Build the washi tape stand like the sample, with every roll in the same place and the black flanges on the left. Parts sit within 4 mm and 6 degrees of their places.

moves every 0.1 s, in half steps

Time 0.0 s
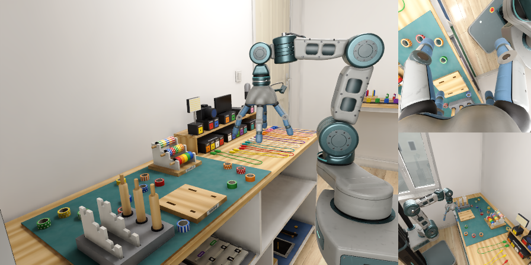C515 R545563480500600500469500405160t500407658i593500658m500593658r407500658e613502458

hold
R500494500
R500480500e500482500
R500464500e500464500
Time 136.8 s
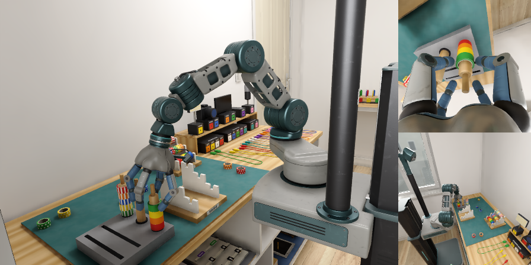C515 R451591421471594482478476406065t500457657i544500657m500541657r459500657e528500464

R500462500
R500434500
R500412500
R497406506500502500500
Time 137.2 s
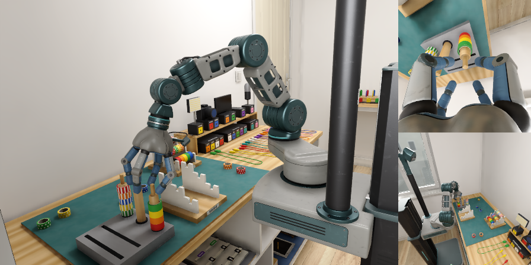C515 R451579421470594482478475406066t500457657i543500657m500542657r458500657e531496466

R490416515
R474444536
R459472558
R446496577501502499500
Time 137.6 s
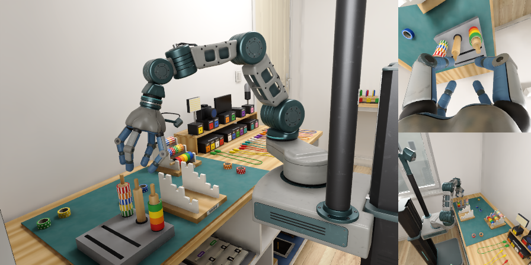C515 R445566431470594483477476406066t500457657i543500657m500542657r458500657e531494469

R441510586e463520525
R439522589500502500500e461526529
R440530591e455530532
R440540585499502501500e454530530
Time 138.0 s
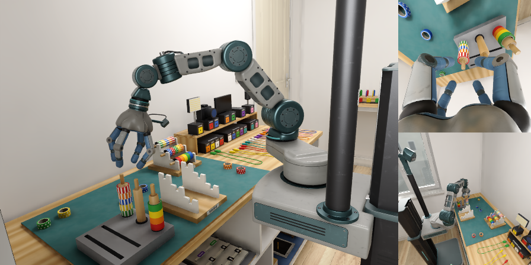C515 R432571450471594483476476406066t500457657i543500657m500542657r458500657e522499475

R444550581e454532530
R447558575501502501500e453536526
R450564572501502501500e453540526
R453572570e454544527
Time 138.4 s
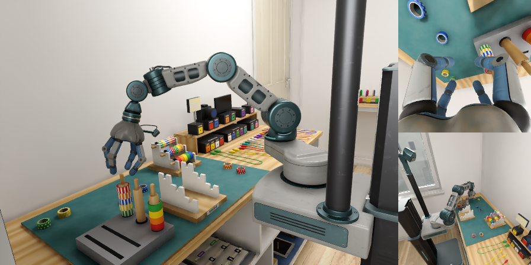C515 R421584465471594484475476406066t500457657i543500657m500542657r458500657e512507481

R456576567e455552529
R459574561500504500500e456552526
R462568553
R469552540500502503500
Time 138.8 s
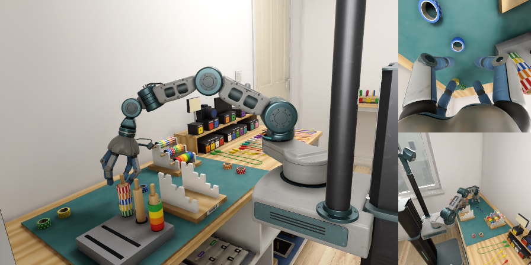C515 R413599478471594484473476407066t500457657i543500657m500542657r458500657e502517487

R480534528
R491516514
R497506503
R500500500
hold
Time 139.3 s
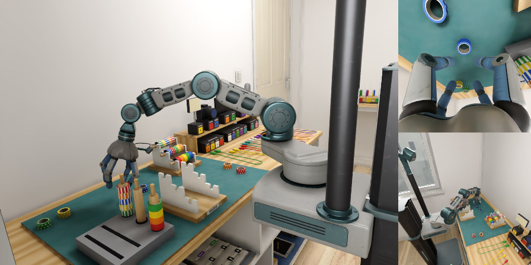C515 R411602481469594484474476407066t500457657i543500657m500542657r458500657e499521489

hold
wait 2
R501516501t500498500i502500500m500503500r497500500
R501534501
R501552501r498500500
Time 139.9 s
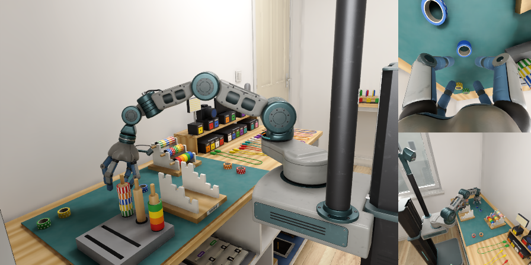C515 R411606481470594484474476407069t500456658i544500657m500544658r456500657e499522489

R501558501
R500552500
R500538500
R500520500
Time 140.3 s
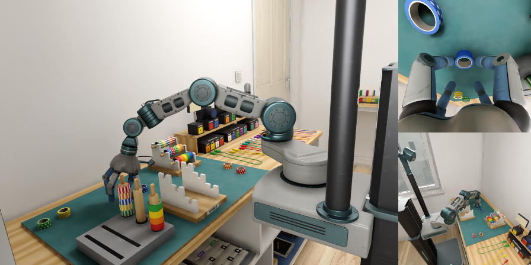C515 R411616481470594484474476407071t500455658i545500657m500545658r455500657e497527489

R500506500
hold
hold
Rt500511500i489500500m500489500r511500500
Rt500503499i496500499m500495499r504500499
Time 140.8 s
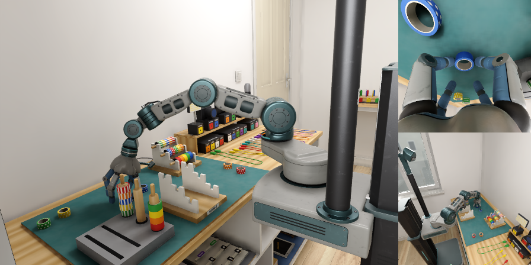C515 R411617481469594484474476407061t500460658i541500658m500541658r460500658e496527489

Rt500504500i496500500m500496500r504500500
Ri501500500m500495500r505500500
Rt500499500m500496500r504500500
Rt500499500m500495500r504500500
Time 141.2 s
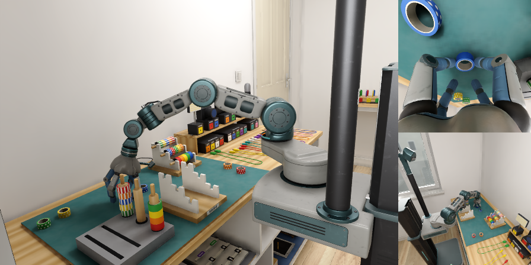C515 R411617481469594484473476407057t500460657i541500658m500536657r464500657e496527489

Rt500503499i496500499m500498499r502500499
Rt500507499i490500498m500494498r506500498
Rt500510497i486500496m500490496r510500496
Rt500508498
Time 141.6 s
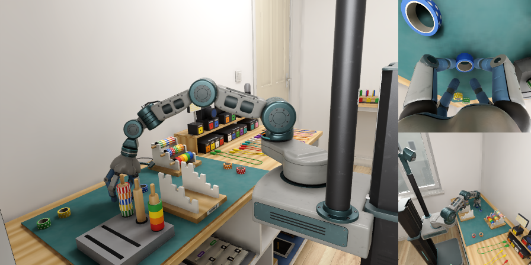C515 R411617481469594484473476407046t500463657i537500657m500529655r471500655e496527489

R500490500t500508498i488500497m500493498r507500498
R500472500
R503446497
R504418493500502500500
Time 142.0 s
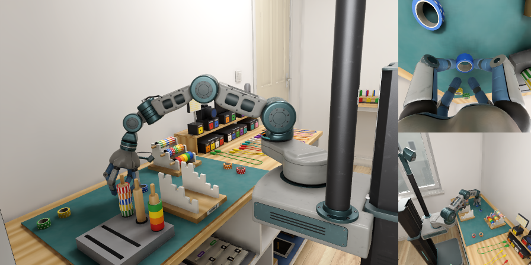C515 R411609481469594484473476407041t500464657i537500657m500524654r476500653e498524489

R512402483
R519398471501504499500e534454484
R532404455e542450477
R541414442500502500500e546446473
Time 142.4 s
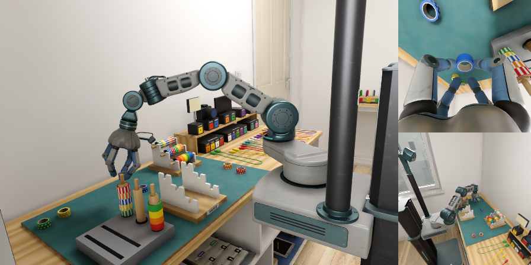C515 R416588473469594486471476407041t500464657i537500657m500524654r476500653e505513485

R547424430499502499500e550450471
R550434425499504499500
R554442421
R557450415
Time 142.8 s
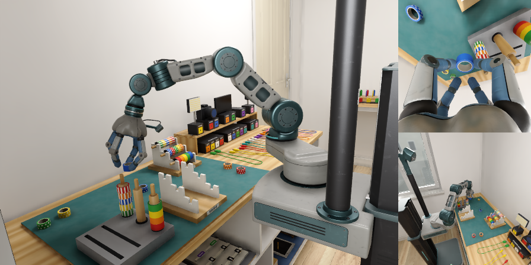C515 R426576459469594486469476408041t500464657i537500657m500524654r476500653e516503479

R559458414501502499500
R561466411
R562474408499502499500
R563482407499504499500
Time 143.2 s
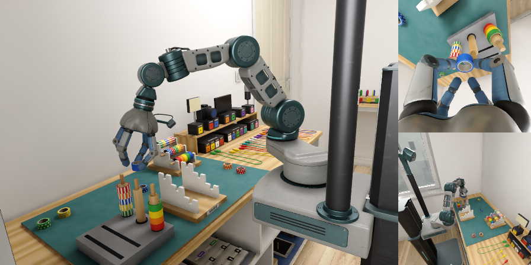C515 R440568438468594486467476409041t500464657i537500657m500524654r476500653e527496472

R560490412
R554496418500502500500e529494472
R541506439
R526518464
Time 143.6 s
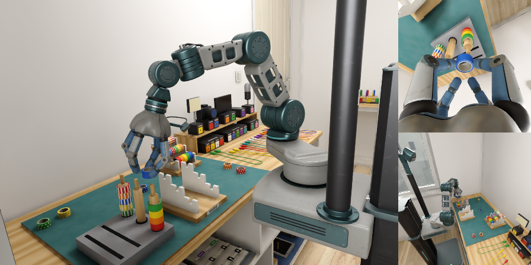C515 R451568423468594487466476409041t500464657i537500657m500524654r476500653e533494466

R512518483
R504510493
hold
hold
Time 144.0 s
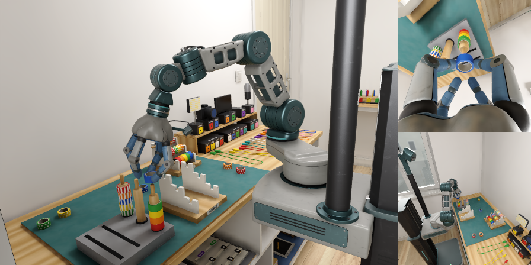C515 R452570421468594487466476409041t500464657i537500657m500524654r476500653e533494465

R499500501
hold
hold
hold
R500514500
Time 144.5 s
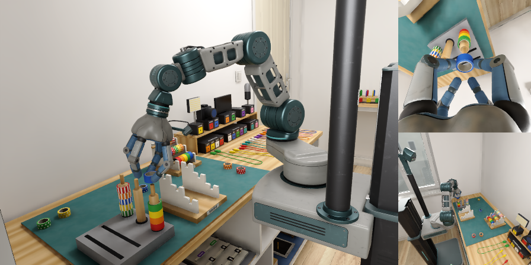C515 R451570422468594487466476409041t500464657i537500657m500524654r476500653e533494465

R499530501
R499544501
R499550501
R501548501
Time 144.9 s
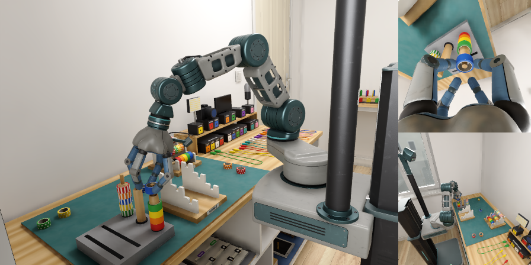C515 R451580422469594487466476409041t500464657i537500657m500524654r476500653e531496464

R501542501500502500500
R501536501
R500530500
R500516500
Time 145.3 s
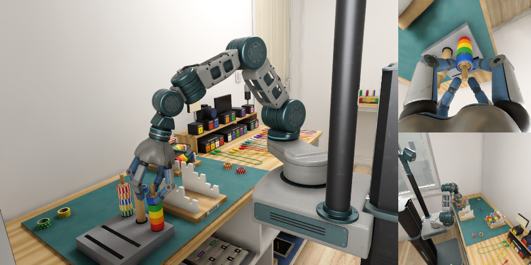C515 R451587422469594487465476409041t500464657i537500657m500524654r476500653e530498463

R500506500
hold
hold
Rt500505499i491500497
Rt500502500i497500499
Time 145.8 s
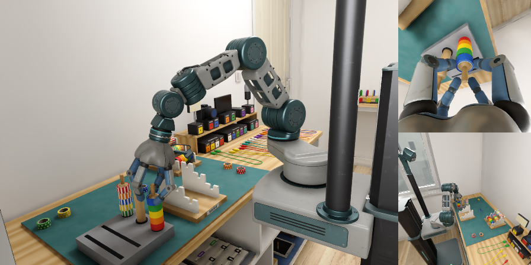C515 R451587422468594487465476409041t500463657i537500657m500524654r476500653e529498463

R500498500t500499500i501500500m500501500r499500500
Rt500497500i503500500m500503500r497500500
Rt500495500i505500500m500506501r494500501
Rt500494500i506500500m500514503r487500503
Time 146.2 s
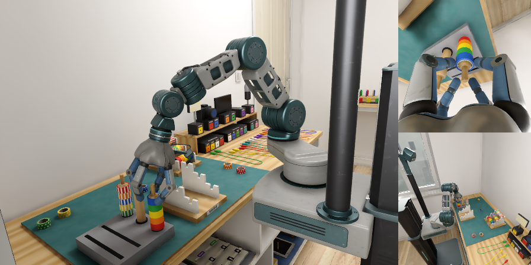C515 R451587422468594487465476409047t500460657i540500657m500526654r474500654e529498463

Rt500494500m500514503r486500503
Rt500499500i501500500m500512503r488500503
R500498500i499500500m500507501
R501488501m500504501r496500501
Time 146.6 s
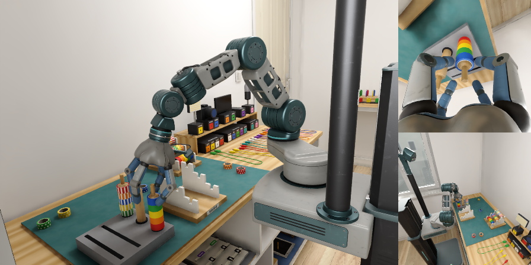C515 R451587422468594487465476409065t500456657i544500657m500540657r460500657e529498463

R501478501498498504500
R501474501494496511500m500502500r498500500
R501476501490492518500m500501500
R504480502488490525500
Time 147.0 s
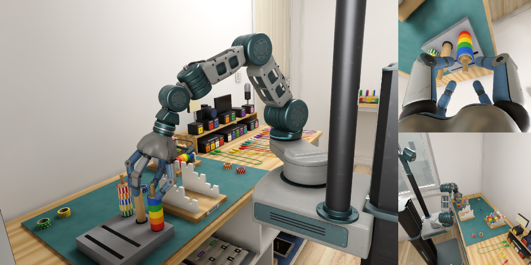C515 R451582422460590481472468410066t500457657i543500657m500542657r458500657e534495466

R504480502485490531500
R508484503482490531500
R511490506482488531500
R513498505484488529500
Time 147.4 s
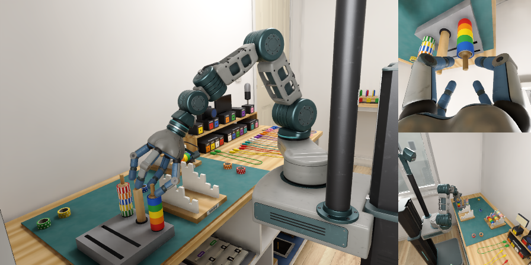C515 R452579422443575467488453413066t500457657i543500657m500542657r457500657e544493470

R514504503487490527500
R513506505490492521500e510494510
R510506504491496514500e498492510
R504504502496498507500e497496506
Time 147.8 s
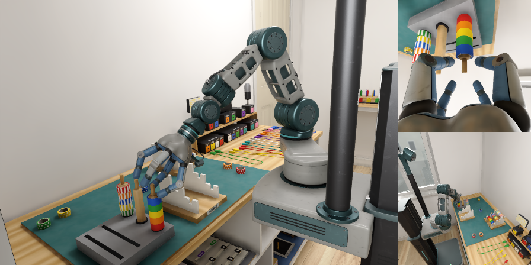C515 R455579423435565459499446416066t500457657i543500657m500542657r457500657e547491472

hold
hold
hold
hold
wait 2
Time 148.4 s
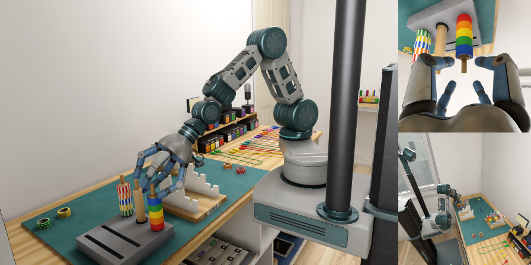C515 R455579423435564459499446416066t500457657i543500657m500542657r457500657e547491472

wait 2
R501498501t500511500i488500500m500489500r512500500
hold
R501498501t500512500i488500500m500488500r512500500
Rt500512500i488500500m500488500r512500500
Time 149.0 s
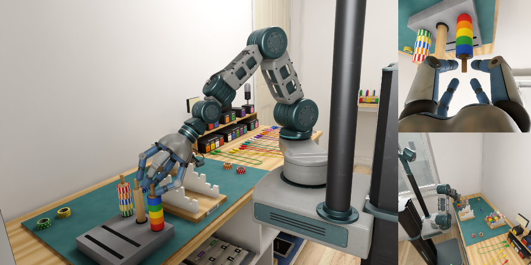C515 R455579423435564459499446416043t500469657i531500658m500531657r469500657e548491473

Rt500512500i488500500m500488500r512500500
Rt500512500i488500500m500488500r512500500
Rt500512500i487500500m500488500r512500500
Rt500504499i494500498m500495498r506500498
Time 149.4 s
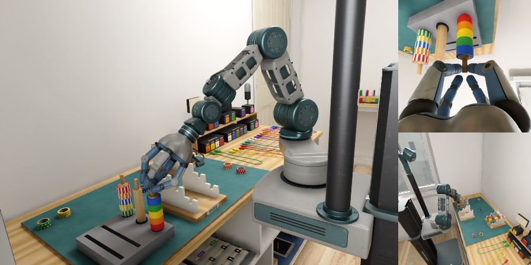C515 R455579423435564459499446416019t500481658i520500658m500519658r481500658e548491473

Rt500512492i480500488m500482489r518500489
Rt500521485i466500475m500470478r530500478
Rt500525482i461500470m500467474r532500474
Rt500524484m500473478r527500478
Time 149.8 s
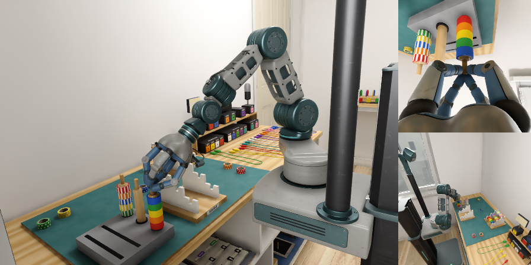C515 R455579423435564459499446416006t500484655i517500656m500509652r492500652e548491473

Rt500523485i464500472
Rm500474479r526500479
R500496500
R501482501
R501466501
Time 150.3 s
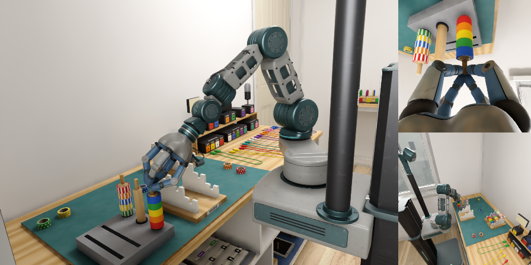C515 R455578423435565459499446416006t500484655i517500656m500509652r492500652e548491473

R500454500
R500452500499500499500
R499458501494506494500
R501470501489512491500
